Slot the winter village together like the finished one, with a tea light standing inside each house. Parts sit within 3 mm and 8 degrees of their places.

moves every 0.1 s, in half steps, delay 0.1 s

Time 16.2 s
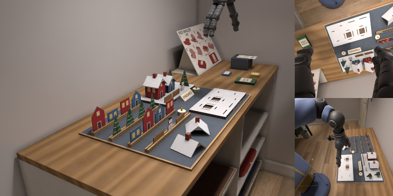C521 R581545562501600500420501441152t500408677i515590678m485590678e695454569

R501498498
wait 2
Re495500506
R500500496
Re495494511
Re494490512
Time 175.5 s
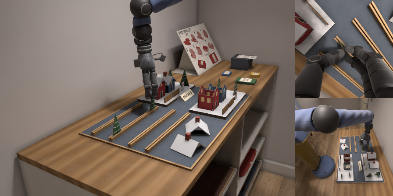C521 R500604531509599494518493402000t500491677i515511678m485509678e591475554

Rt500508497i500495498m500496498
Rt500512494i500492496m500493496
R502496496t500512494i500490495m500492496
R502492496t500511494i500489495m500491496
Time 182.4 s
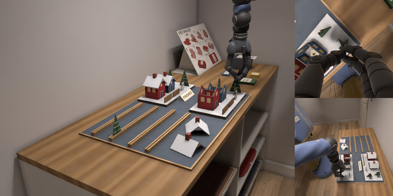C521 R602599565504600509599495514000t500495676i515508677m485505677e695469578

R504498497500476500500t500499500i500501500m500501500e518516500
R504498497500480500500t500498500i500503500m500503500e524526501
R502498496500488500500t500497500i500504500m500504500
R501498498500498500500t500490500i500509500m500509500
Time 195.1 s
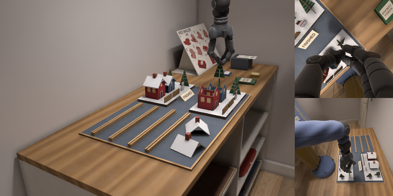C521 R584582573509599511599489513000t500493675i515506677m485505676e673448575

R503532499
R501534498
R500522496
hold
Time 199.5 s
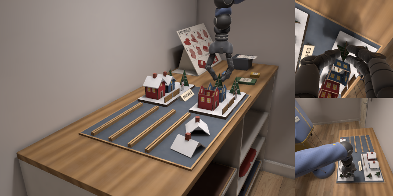C521 R585604577501600500598499481013t500481676i515517678m485517678e682472580

R502510496
R501508498
R501506498t500501500m500499500
hold
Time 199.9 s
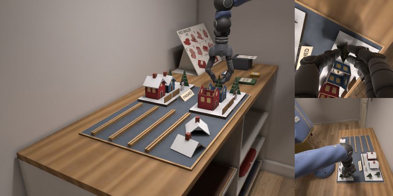C521 R585606577501600500598499481015t500480677i515517678m485518678e682474580

R500502496t500503499i500499499m500497499
Rt500506498i500496499m500495498
Rt500509497i500494498m500492498
Rt500507498i500496499m500494499
R502498496t500502499i500501500m500498499
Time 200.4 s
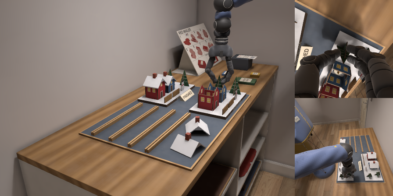C521 R585607577501600500598499481012t500481676i515513676m485519678e682474580

Rt500498500i500505501m500501500
R502498496t500497500i500506501m500502500
R500494496t500496500i500506501m500503500
R498478495502502501500t500495500i500506500m500504500
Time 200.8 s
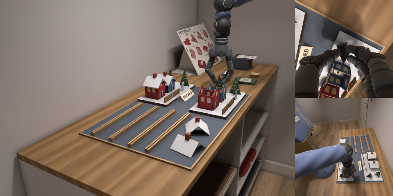C521 R585607577501600500598499481016t500479676i515516677m485520678e682474580

R495460488t500488500i500513500m500512500
R485446463500506500500t500482500i500520500m500519500
R475444435499510502500t500477500i500526501m500524500e481476497
R464452417501512503500t500474500i500528501m500526500
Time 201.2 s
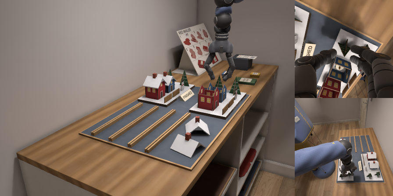C521 R583600574500600500598500479041t500467677i515529677m485531678e682472580

R460462408501512503500t500480500i500521500m500520500
R459472405499512502500t500489500
R458478402499512502500e441486497
R458482402499512502500e433484495
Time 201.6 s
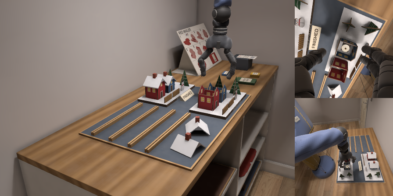C521 R574592553498600501595502469094t500441677i515557678m485558678e671466579

R459484400499512502500e431488494
R459486400499512502500e428492492
R459490400501512503500e422494490
R458492402501512503500e420494486
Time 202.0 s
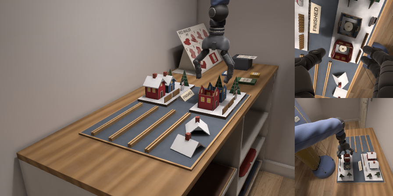C521 R566589535497600502592503461095t500441677i515558678m485558678e658463578

R458494402499512502500e418498485
R460496403499512502500e415502481
R459496400501512503500e409498476
R459500400501512503500e405498470
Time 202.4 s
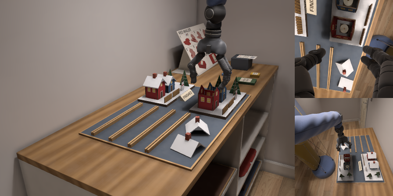C521 R556589513496600503588506452095t500441677i515558678m485558678e633461572

R459500400501512503500
R461502401499512502500
R460506403499512502500
R458508402501512503500e403510453
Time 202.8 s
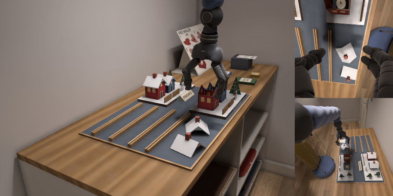C521 R548589495495600505583507445095t500441677i515558678m485558678e617461566

R458510402501512503500e399506442
R459514400501510503500e404514442
R461520401501510503500e407520439
R461526404501512503500
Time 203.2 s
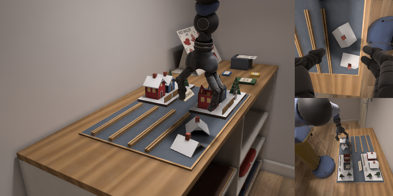C521 R539592475494600506578509438095t500441677i515558678m485558678e595463554

R462532411501512503500
R470540426501510503500
R478544446502508501500
R490540470500506500500
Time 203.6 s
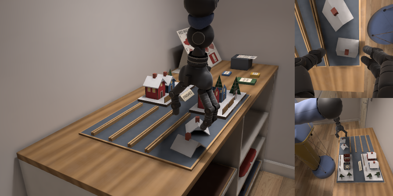C521 R531599457493599508573511432095t500441677i515558678m485558678e576469540

R497530489499504502500
R501516498
R501504498
hold
